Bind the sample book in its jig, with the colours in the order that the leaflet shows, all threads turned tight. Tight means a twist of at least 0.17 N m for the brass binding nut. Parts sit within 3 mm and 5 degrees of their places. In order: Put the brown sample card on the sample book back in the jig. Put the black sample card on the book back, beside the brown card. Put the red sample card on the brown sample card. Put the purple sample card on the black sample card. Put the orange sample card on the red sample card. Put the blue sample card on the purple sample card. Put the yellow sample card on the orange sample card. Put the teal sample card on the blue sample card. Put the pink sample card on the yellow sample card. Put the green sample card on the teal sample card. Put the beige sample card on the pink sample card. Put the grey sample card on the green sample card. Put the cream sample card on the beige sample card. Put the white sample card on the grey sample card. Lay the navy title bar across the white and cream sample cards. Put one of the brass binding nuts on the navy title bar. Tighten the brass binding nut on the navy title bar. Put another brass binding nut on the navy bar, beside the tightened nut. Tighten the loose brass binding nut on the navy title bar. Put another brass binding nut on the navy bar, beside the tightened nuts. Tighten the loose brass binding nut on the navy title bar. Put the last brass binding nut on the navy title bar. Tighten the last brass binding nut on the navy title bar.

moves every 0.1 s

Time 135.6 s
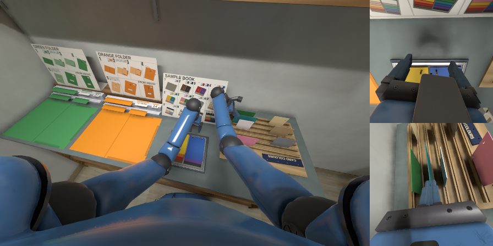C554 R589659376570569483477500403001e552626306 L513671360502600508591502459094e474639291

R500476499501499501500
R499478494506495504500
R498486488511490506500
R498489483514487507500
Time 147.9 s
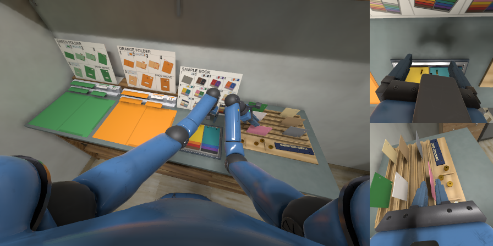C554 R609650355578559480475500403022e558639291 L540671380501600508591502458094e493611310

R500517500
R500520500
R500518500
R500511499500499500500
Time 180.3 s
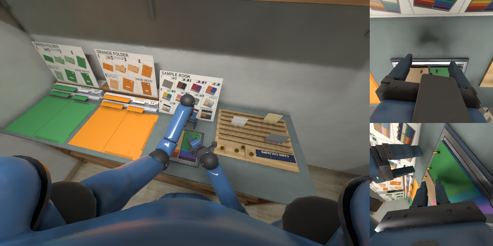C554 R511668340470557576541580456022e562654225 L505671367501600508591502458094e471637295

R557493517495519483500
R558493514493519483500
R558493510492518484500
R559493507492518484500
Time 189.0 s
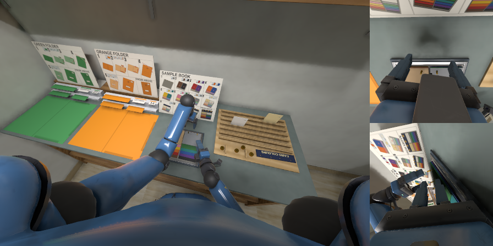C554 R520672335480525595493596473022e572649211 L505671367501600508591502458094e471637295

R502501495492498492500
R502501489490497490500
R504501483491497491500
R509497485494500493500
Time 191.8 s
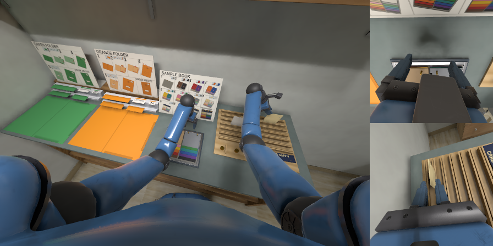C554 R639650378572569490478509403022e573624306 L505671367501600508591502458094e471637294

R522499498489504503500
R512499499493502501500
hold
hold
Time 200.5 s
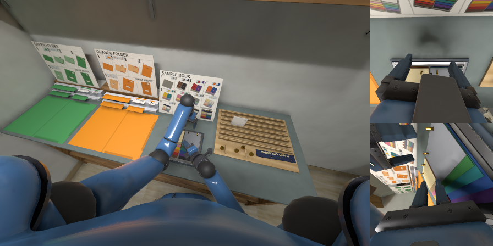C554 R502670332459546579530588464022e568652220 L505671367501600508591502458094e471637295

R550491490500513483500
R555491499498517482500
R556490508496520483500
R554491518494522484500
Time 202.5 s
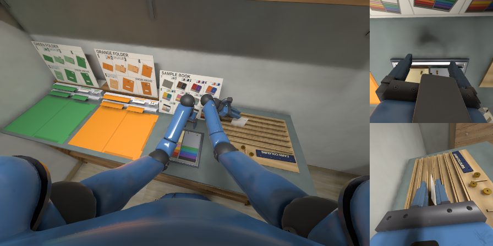C554 R587650370591537481479503402022e546631300 L505671367501600508591502458094e471637294

R503500504495505496500
R501500502498502498500
hold
hold
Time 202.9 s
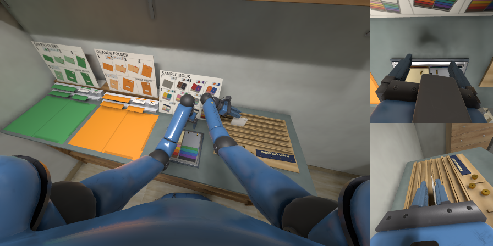C554 R587650371591534477475500403022e545626306 L505671367501600508591502458094e471637295

R500500499
hold
hold
R500507500
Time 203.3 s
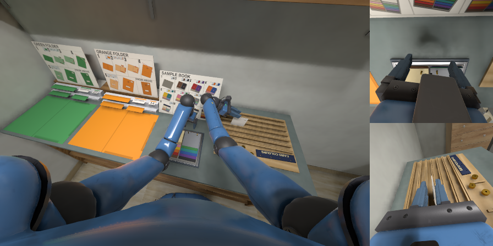C554 R587650371591534477476500403022e545626305 L505671367501600508591502458094e471637295

R500514500
R500516500
R500515500
R500509499
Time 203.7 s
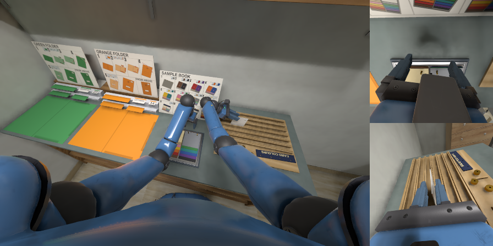C554 R587656371591534477476500403022e545625306 L505671367501600508591502458094e471637295

R500503499500500501500
hold
R500499500500500500478
hold
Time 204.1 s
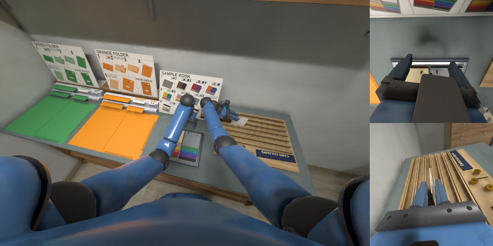C554 R587657371591534477476500403022e545625306 L505671367501600508591502458094e471637295

hold
hold
hold
hold
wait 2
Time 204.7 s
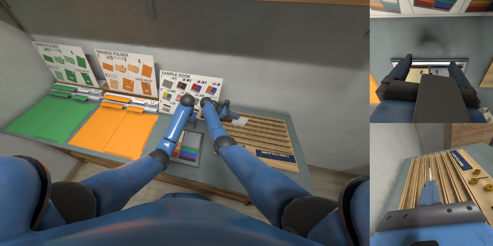C554 R587657371591534477476500403001e545625306 L505671367501600508591502458094e471637295

R500487500
R499476499
R496480495505496504500
R493488490509492508500
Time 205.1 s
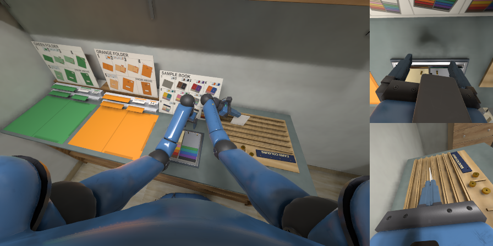C554 R587650370591538480478502402001e545629302 L505671367501600507591502458094e471637294

R489491486511491509500
R484491483514489509500
R480492480516488510500
R479495479516488510500
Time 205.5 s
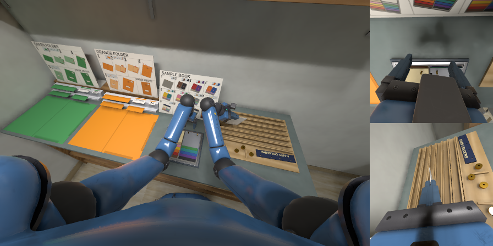C554 R578646362584554509495524403001e545642286 L505671367501600507591502458094e471637295

R479498479516488509500
R479501479516487509500
R481503480516487509500
R484505481516487509500
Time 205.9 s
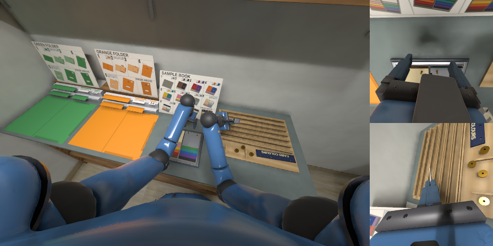C554 R569647353570559539509548412001e547651266 L505671367501600507591502458094e471637295

R485506483516486509500
R486507484515486508500
R487509484515486508500
R488510485516486509500
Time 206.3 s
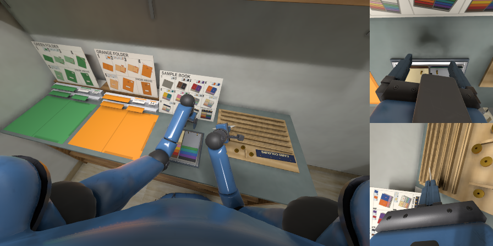C554 R564650347554556563518566427001e554655242 L505671367501600508591502458094e471637295

R489509484516486510500
R488509483515486510500
R487509482515486511500
R485508480515487512500
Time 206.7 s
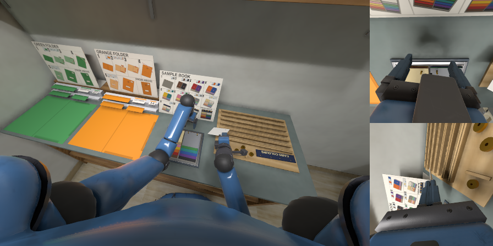C554 R557655338526543586518586452001e562652216 L505671367501600508591502458094e471637295

R483507479515487512500
R480508480514487513500
R474509483512487514500
R465512491510487514500
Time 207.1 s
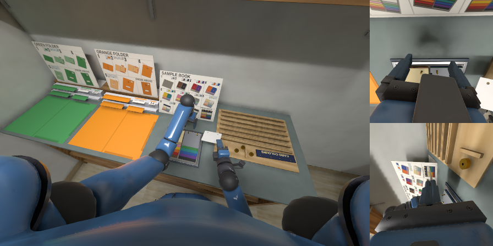C554 R547659330501527596506596473001e566644197 L505671367501600508591502458094e471637295

R458514501506488513500
R453514513500491511500
R455514519497495508500
R465513517496499504500
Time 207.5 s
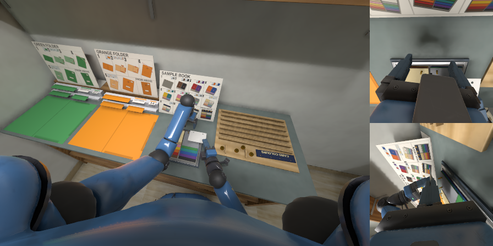C554 R528665335487526596495596473001e571647205 L505671367501600508591502458094e471637294

R476511512496501502500
R485508508497500502500
R491504504498500501500
hold
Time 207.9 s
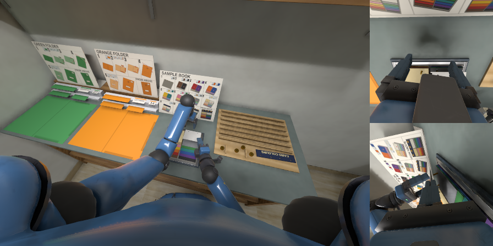C554 R522668339488529595492595470001e570650214 L505671367501600508591502458094e471637295

hold
hold
R500503501500499500500
R500506501
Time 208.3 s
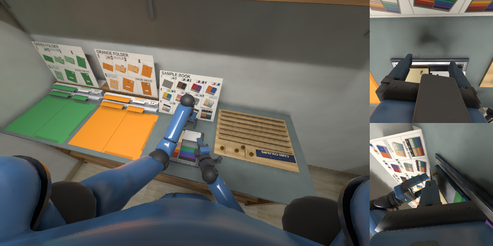C554 R522669339487529595493595470001e570650214 L505671367501600508591502458094e471637295

R500508500500499500500
R500510500
hold
hold
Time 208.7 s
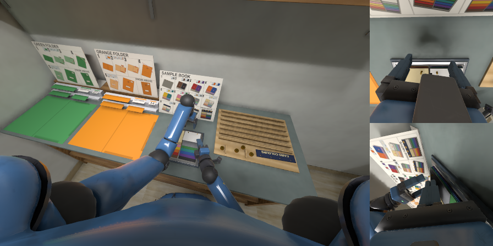C554 R522672339486529595493595470001e570650214 L505671367501600508591502458094e471637295

R500500500
hold
R500500500500500500521
hold
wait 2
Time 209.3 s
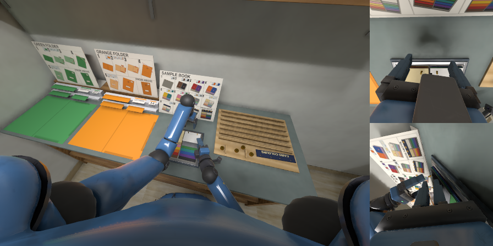C554 R522672339486529595493595469022e570650214 L505671367501600508591502458094e471637295

hold
hold
R501500499
R503500496495498495500
R505500491490497490500
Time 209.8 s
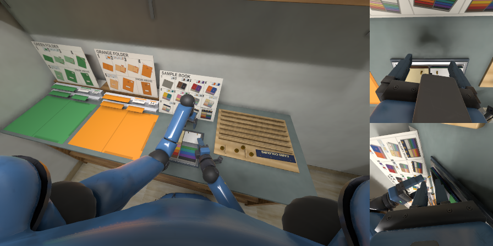C554 R523672338486533593496594466022e570650213 L505671367501600508591502458094e471637295

R507498484492497491500
R511497480495499495500
R515496480497504503500
R519495481497509510500
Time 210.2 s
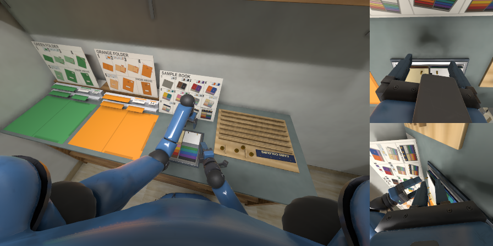C554 R528671331488542590501591458022e573647207 L505671367501600508591502458094e471637295

R520495486497513513500
R518496492498514513500
R513497495499511510500
R509497497499507507500
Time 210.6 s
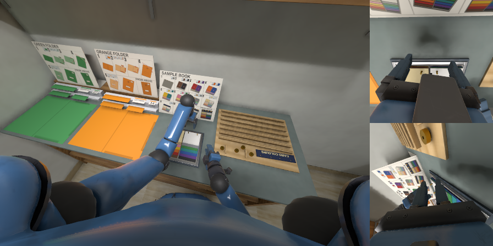C554 R536669326497544590475587457022e575645203 L505671367501600508591502458094e471637295

hold
R502500500500501501500
hold
R500500500
hold
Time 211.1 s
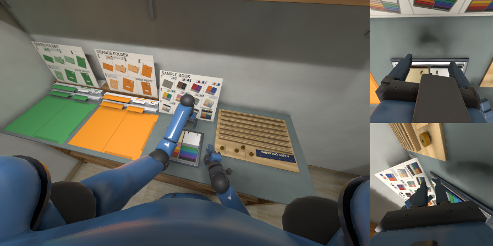C554 R537669326498544590473586457022e575645202 L505671367501600508591502458094e471637295

L500500500
Re500495500 Le499496499
Re500490500 Le499492498
R500501499e500488500 L500501500e498490497
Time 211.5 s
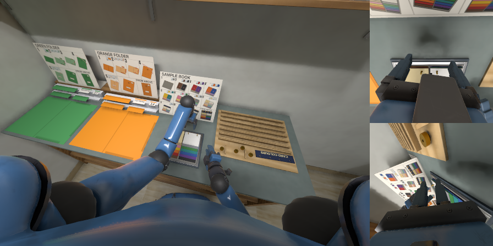C554 R537672326498544590473586457022e575645202 L505674367501600507591502458094e471638294

Re500486501 Le498489496
Re500484501 Le498486496
Re499482502 Le498484496
Re499482502 Le498483496
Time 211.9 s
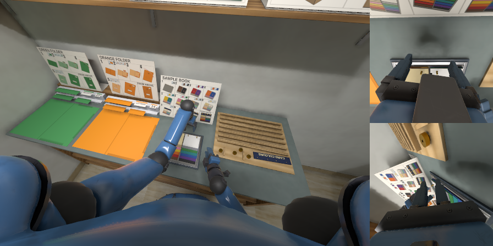C554 R536680325498544590473586457022e575646202 L505682367501600507591502458094e470640293

Re499482503 Le498483496
R500500500e498482503 Le498483497
Re498482503 Le499482497
Re498483503 L500499500e499483498
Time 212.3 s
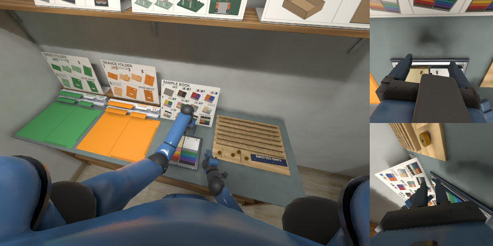C554 R536688326498544590473586457022e574646203 L505691367501600507591502458094e470641292

Re499485503 Le499485498
Re499488503 Le499487499
R500499500e499490502 Le499490499
Re499493502 L500499500
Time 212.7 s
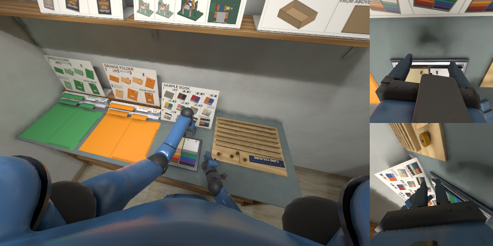C554 R537694326498544590473586457022e573646205 L505696367501600507591502458094e470640291

hold
hold
hold
hold
hold
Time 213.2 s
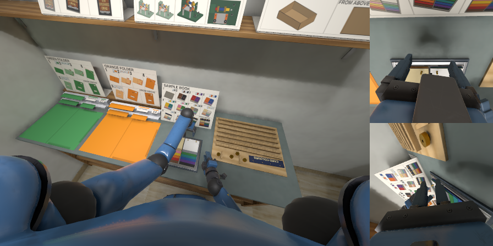C554 R536695326498544590473586457022e573646205 L505697367501600508591502458094e470640291

R513496496499509508500
R526493492497519515500
R530493491497522517500
R530495493497522517500
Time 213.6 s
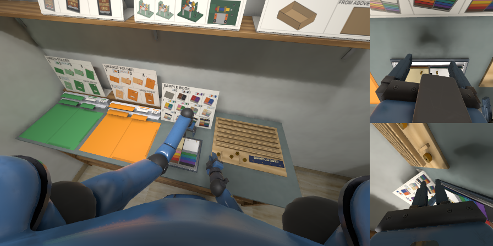C554 R546692323510548587449578463022e573645202 L505697367501600508591502458094e470640291

R530497495497523517500
R529498496497523517500
R529500497497523516500
R529501497497524515500
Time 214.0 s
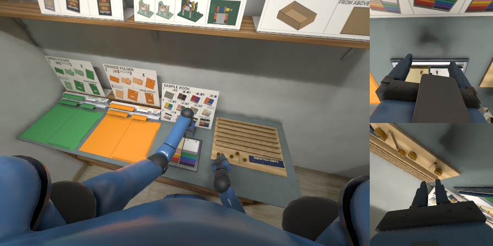C554 R560692321527558577418556487022e568645200 L505696367501600508591502458094e470640291

R529502497497524515500
R528502498497524515500
R528503498497524515500
R528503498497524514500
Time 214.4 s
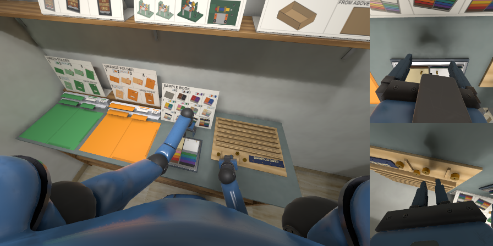C554 R573693320538569562408535518022e560647203 L505696367501600508591502458094e470640291

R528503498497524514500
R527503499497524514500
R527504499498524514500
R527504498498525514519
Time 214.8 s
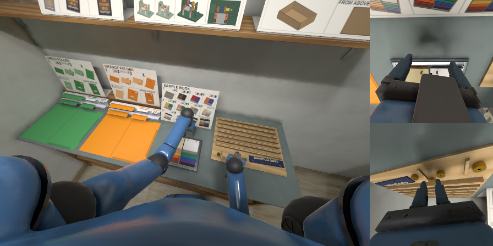C554 R584695319541578546413518546022e553651212 L506696367501600508591502458094e470640291

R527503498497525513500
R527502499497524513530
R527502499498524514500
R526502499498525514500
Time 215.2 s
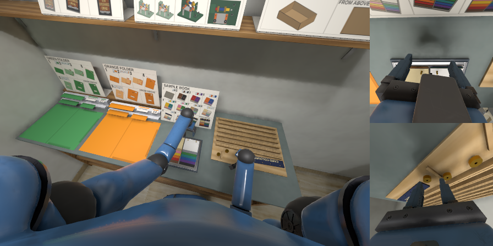C554 R598696318536589526438502579048e551654226 L506696367501600508591502458094e470640291

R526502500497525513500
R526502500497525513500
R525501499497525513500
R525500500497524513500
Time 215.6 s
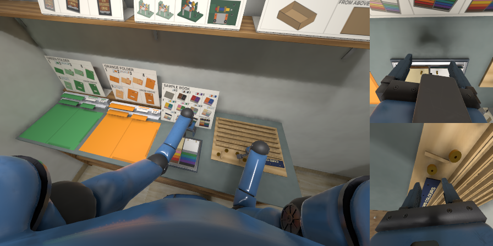C554 R609697318524597510473496596052e556655241 L505696367501600508591502458094e469640291

R525500501497524514500
R525501501497524513500
R522501500498521511500
R518501501498518510500
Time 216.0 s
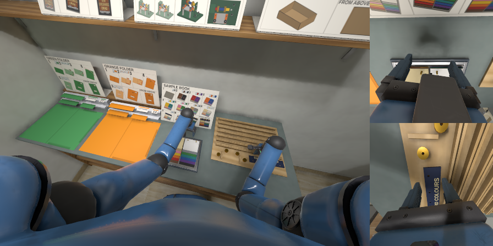C554 R619698318506600502508498600052e566653254 L505696367501600508591502458094e469640291

R512501501498513507500
R507500500499508504500
R504499499500504502500
R501499500
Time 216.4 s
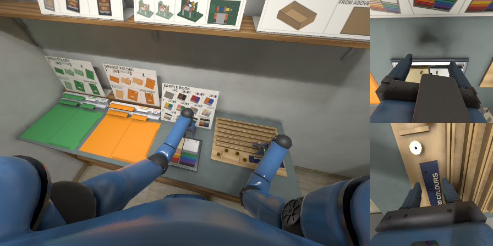C554 R623698319500600500519500598052e571652258 L505696367501600508591502458094e469640291

hold
hold
R500510500
R500519500
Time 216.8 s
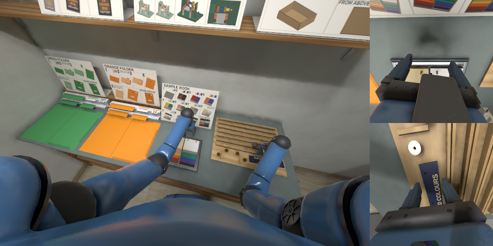C554 R622701319500600500519500598052e571652258 L505696367501600508591502458094e470640291

R500519500
R500514501
R500507500
hold
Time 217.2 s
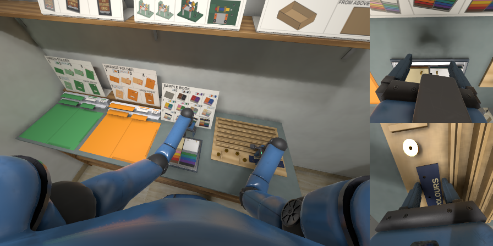C554 R622706319500600500519500598052e571652258 L505696367501600508591502458094e469640291

hold
R499500500500500500483
hold
hold
hold
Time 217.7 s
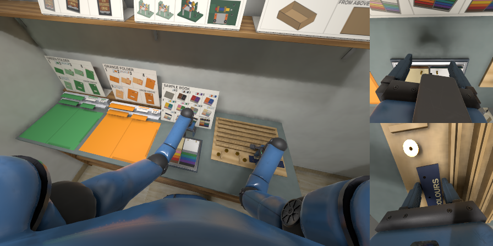C554 R622706319500600500519500598052e571652258 L505696367501600508591502458094e470640291

R500499500
hold
hold
hold
R500479500500490500500 L477495504
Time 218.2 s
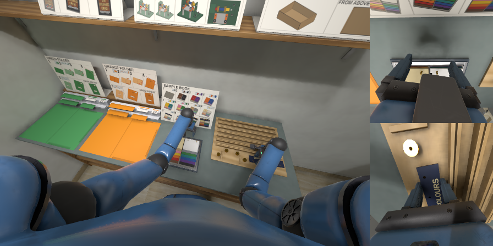C554 R622706319500600500519500598045e571652258 L505696367501600508591502458094e469640291

R497461500500480500500 L455491508
R484461503500475500500 L447490509
R470472506500471500500 L447489509
R461485509500468500500 L448490510
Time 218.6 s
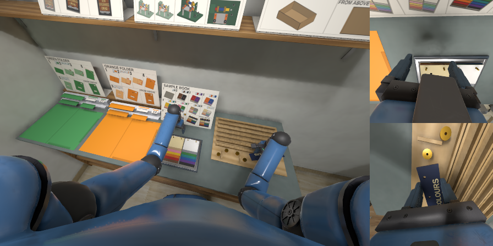C554 R616691320501600500482500598045e569652258 L484692372502600508591502458094e461642291

R457496510500466500500 L449492511
R456500509500465501500 L449492513
R455500509500465501500 L449493514
R455500510500465500500 L450494514
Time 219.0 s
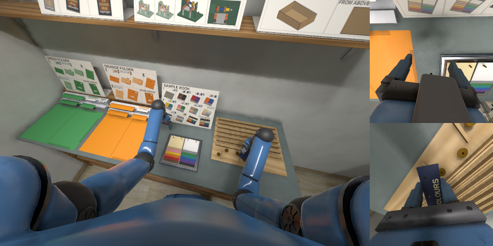C554 R599690324500600500439500580045e563653255 L464689376502600508591501458094e452641294

R454500509500465500500 L449494514
R454500509500465501500 L448493514
R455500510500465501500 L449493513
R455500510500464500500 L449493512
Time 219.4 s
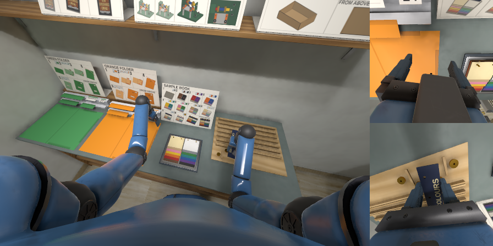C554 R576690329500600500405500530045e559654254 L438686383502600507591501458094e443637300

R455500509500464500500 L453492510
R455500509500465501500 L471495506
R455499510500465501500 L491498502
R455499510501465501500
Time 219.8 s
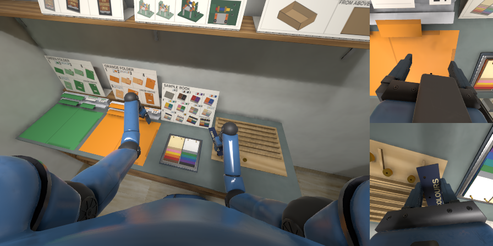C554 R556691334501600500403501474045e555653257 L425684386502600507591501458094e438634304

R456500510501466501500
R455500509500466501500
R455499510500466500500
R455500510500467500500
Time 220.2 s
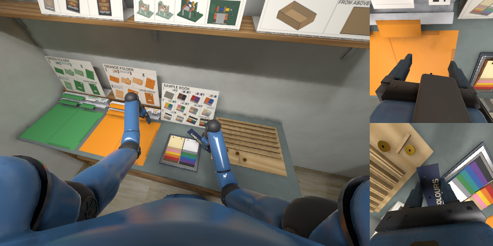C554 R535691338501600500430500428045e550652262 L425684386501600508591502458094e437634304

R455501510500468501500
R455502510501468501500
R458503509501470501500
R475503505500482501500
